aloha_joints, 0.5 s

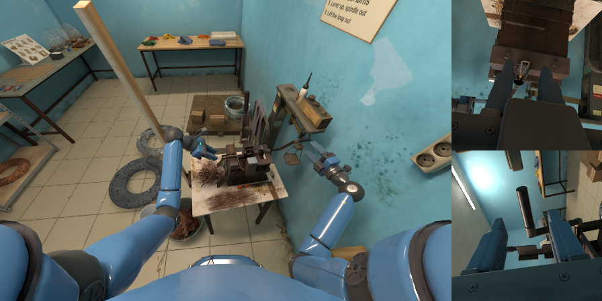R joints 42 3 111 -107 63 29, 561 -393 373, 96 28 -5, -5 -1 -100, 50. L joints -1 24 96 45 -105 118, 581 58 301, 12 -69 -72, 99 17 0, 32. Torso joints 786. Base. Head 0 50. Camera 107 0 907, 64 0 -77, 0 -100 0
[-0.010, 0.419, 1.678, 0.787, -1.825, 2.065, 0.34, 0.732, 0.047, 1.941, -1.865, 1.096, 0.511, 0.53, 0.786, 0.000, 0.000, 0.000, -0.001, 0.878]

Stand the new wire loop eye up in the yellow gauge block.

[-0.061, 0.419, 1.639, 0.708, -1.800, 2.062, 0.06, 0.732, 0.048, 1.940, -1.864, 1.095, 0.510, 0.53, 0.786, 0.000, 0.000, 0.000, 0.000, 0.878]
